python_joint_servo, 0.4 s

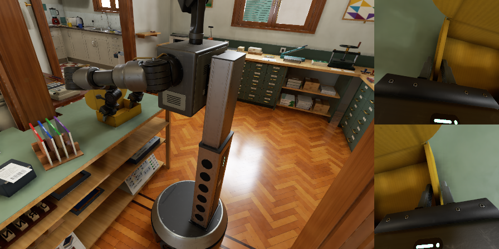R joints 77 18 -103 92 -63 -39 157, 595 -120 843, 47 1 -88, 2 -100 0, 24. L joints 81 16 -109 92 -61 -37 164, 591 118 843, 47 1 -88, 2 -100 0, 24. Torso joints 774. Base. Camera -362 818 1479, 40 -76 -52, -87 -49 5
right.servo_j([1.351, 0.316, -1.796, 1.597, -1.093, -0.673, 2.743])
right.gripper.move(0.024)
left.servo_j([1.410, 0.278, -1.901, 1.613, -1.070, -0.644, 2.862])
left.gripper.move(0.024)
torso.move(0.774)
base.move(0.000, 0.000, 0.000)

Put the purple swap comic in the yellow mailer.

right.servo_j([1.349, 0.320, -1.796, 1.612, -1.100, -0.681, 2.754])
left.servo_j([1.409, 0.280, -1.900, 1.623, -1.076, -0.650, 2.871])
